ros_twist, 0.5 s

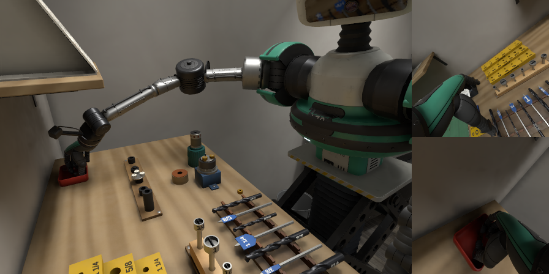R 701 -417 863, 19 10 -98, 43 -90 -1, 8, tips 18 30 106, 18 63 108, 6 44 73, -10 41 63, -22 40 57. L 392 325 1103, 0 0 -100, -100 0 0, 96, tips 15 12 123, 21 -106 124, 4 -106 125, -13 -107 122, -28 -104 102. Base. Camera 611 364 1247, -41 -84 -37, -89 45 -2

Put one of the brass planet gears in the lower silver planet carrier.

right_twist: {linear: {x: -0.001, y: 0.000, z: 0.037}, angular: {x: 0.00, y: 0.00, z: 0.00}}
right_gripper: {position: 0.008}
right_thumb: {thumb_x: 0.000, thumb_y: 0.000, thumb_z: 0.000}
right_index: {index_x: 0.000, index_y: 0.000, index_z: 0.000}
right_middle: {middle_x: 0.000, middle_y: -0.001, middle_z: 0.003}
right_ring: {ring_x: -0.002, ring_y: -0.002, ring_z: 0.004}
right_little: {little_x: 0.000, little_y: -0.001, little_z: 0.002}
left_twist: {linear: {x: 0.000, y: 0.000, z: 0.000}, angular: {x: 0.00, y: 0.00, z: 0.00}}
left_gripper: {position: 0.096}
left_thumb: {thumb_x: 0.000, thumb_y: 0.000, thumb_z: 0.000}
left_index: {index_x: 0.000, index_y: 0.000, index_z: 0.000}
left_middle: {middle_x: 0.000, middle_y: 0.000, middle_z: 0.000}
left_ring: {ring_x: 0.000, ring_y: 0.000, ring_z: 0.000}
left_little: {little_x: 0.000, little_y: 0.000, little_z: 0.000}
cmd_vel: {linear: {x: 0.000, y: 0.000}, angular: {z: 0.000}}
